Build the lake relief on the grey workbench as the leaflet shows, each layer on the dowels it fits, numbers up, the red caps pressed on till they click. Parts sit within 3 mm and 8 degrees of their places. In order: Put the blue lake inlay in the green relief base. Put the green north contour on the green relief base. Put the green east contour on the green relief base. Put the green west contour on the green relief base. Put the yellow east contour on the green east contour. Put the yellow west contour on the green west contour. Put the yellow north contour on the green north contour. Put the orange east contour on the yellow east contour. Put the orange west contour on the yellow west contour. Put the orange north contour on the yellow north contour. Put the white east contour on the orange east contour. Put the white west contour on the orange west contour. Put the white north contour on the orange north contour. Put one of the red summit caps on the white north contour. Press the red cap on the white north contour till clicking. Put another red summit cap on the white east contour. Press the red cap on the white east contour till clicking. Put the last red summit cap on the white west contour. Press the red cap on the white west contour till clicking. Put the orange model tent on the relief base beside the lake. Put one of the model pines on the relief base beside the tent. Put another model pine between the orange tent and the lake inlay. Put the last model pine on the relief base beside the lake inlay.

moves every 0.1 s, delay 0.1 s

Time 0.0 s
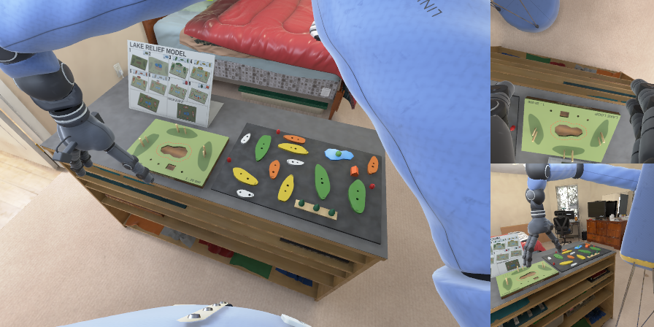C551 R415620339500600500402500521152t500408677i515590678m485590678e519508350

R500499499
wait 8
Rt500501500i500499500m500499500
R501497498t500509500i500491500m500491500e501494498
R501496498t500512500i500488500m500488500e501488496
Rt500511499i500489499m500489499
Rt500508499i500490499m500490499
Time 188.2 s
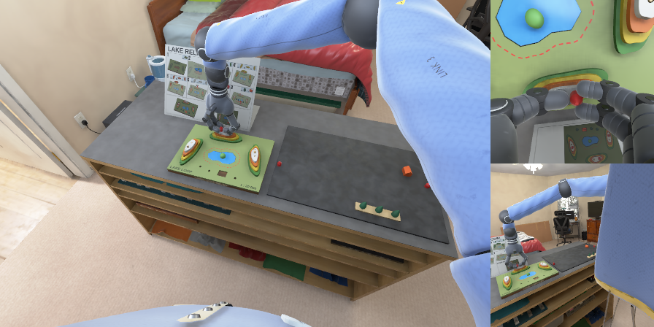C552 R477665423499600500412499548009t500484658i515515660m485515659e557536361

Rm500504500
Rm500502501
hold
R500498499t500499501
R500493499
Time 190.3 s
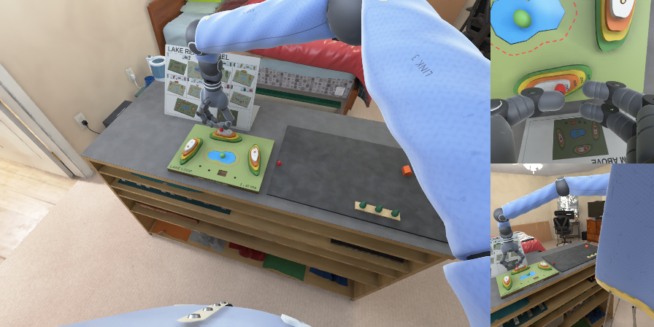C551 R472661427500600499412500548018t500480655i515521660m485520660e549535361

hold
R498507499t500499506i500497501m500498500
R500500498t500498503i500499500m500498499
R506493496501499501500t500503500i500496498m500495497
R524492491501495501500t500508496i500491496m500490496
R543492485501491501500t500509495e547485498
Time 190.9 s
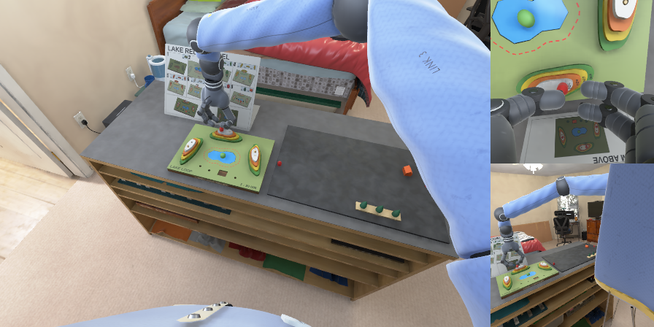C552 R475659425500600500412500547014t500481657i515518659m485517658e552533360

R554494481500489501500t500506498m500495499e553484496
R555495480500488500500t500494504i500505503m500506503e552487494
R554498481499488500500e550490492
R553500482499488500500t500494504e547490490
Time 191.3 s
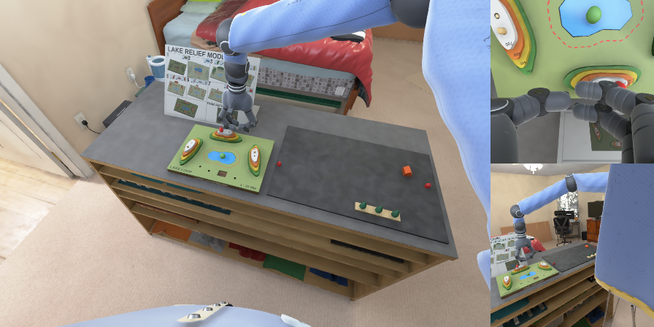C551 R496658418499600501405499532007t500485656i515514658m485513658e573527358

R553499483499489500500m500503501e547490488
R553499482499489499500e544490487
R553498482500488499500e542490486
R552499481500488499500e542491484
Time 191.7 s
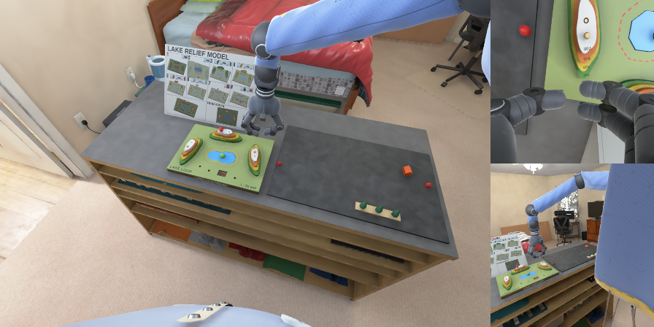C552 R516658411499600500402499518014t500481659i515518660m485518660e594521353

R553499482499488500500e543492482
R552498482499488500500e541492481
R553499482499489499500e539492480
R552499482500489499500e541496478
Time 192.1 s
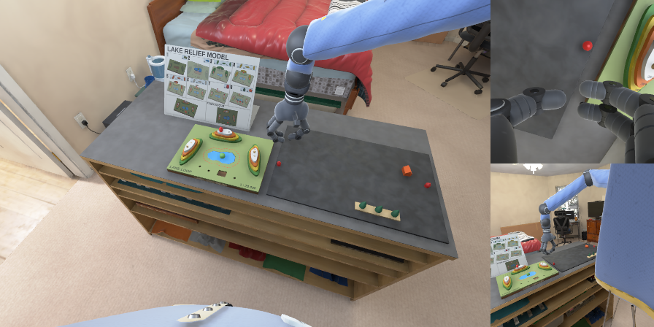C551 R541658403499600500400499498014t500481659i515518660m485518660e612516345

R552499482500488500500e547508476
R553499482499488500500e546510475
R553499482499489499500e541504474
R552498483500489499500
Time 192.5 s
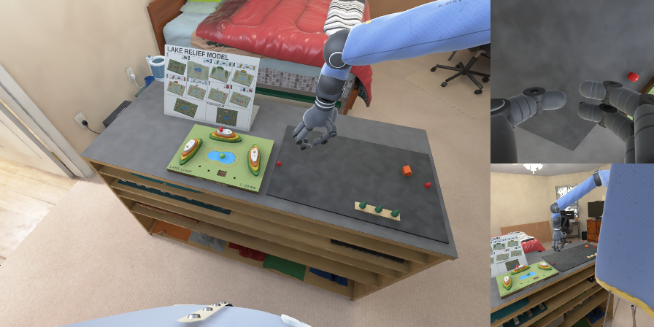C551 R564658395499600500402499481014t500481659i515518660m485518660e631516334

R552499482500488499500e543510469
R552498482500488500500e542511467
R553499481500488500500e542515465
R553498482500489499500e540517464
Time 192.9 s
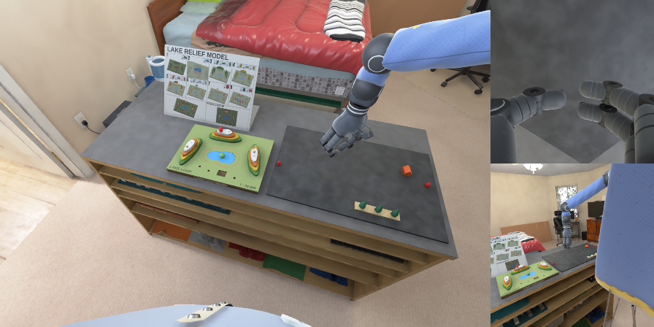C551 R586658388499600500407499464014t500481659i515518660m485518660e649518320

R553499482500489499500e535513465
R551499482500488499500e533513464
R551498482500488499500e532517463
R552499482500489499500e529512462
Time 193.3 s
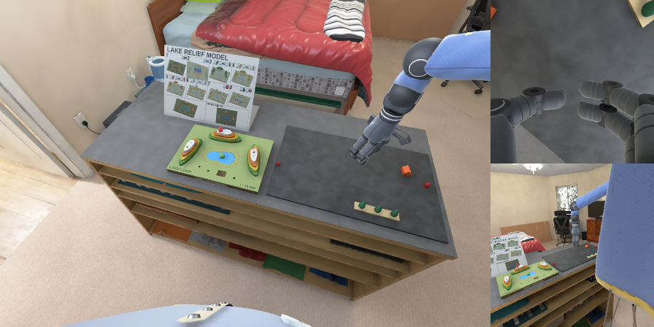C551 R609658380499600500415500448014t500481659i515518660m485518660e665523304

R553499482500489499500
R553498482500488499500
R552498482500488499500
R552499482500489499500e521514464
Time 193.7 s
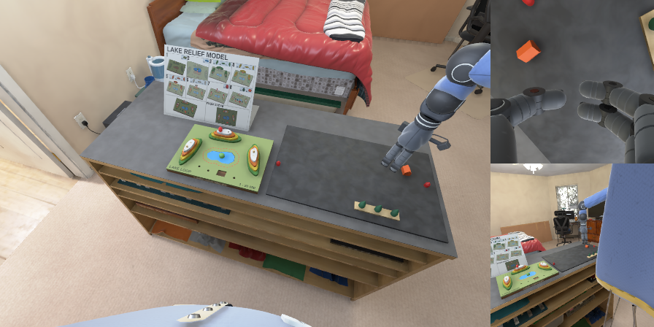C551 R631658373500600500425500434014t500481659i515518660m485518660e676526287

R552502482500489499500e519518466
R552506482500489500500e516514468
R548511484500489500500e511511476
R541516486500489499500e509515481
